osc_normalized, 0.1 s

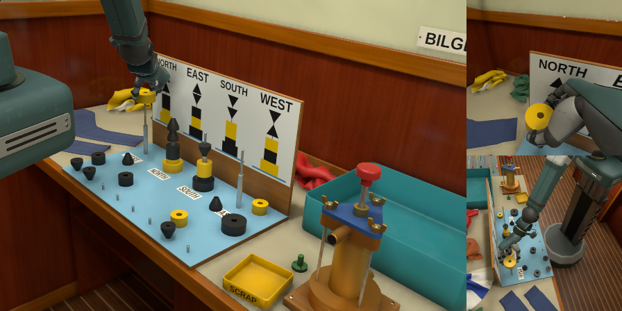R 758 243 1012, 21 53 -82, 94 -35 1, 33, tips 15 14 124, 15 79 126, 6 45 63. Camera -267 -483 1400, 83 37 -41, 43 -90 6

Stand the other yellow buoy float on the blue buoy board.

[0.001, 0.006, -0.037, 0.011, 0.000, -0.002, 0.63, 0.000, 0.000, 0.000, 0.000, 0.000, 0.000, 0.000, 0.000, 0.000]
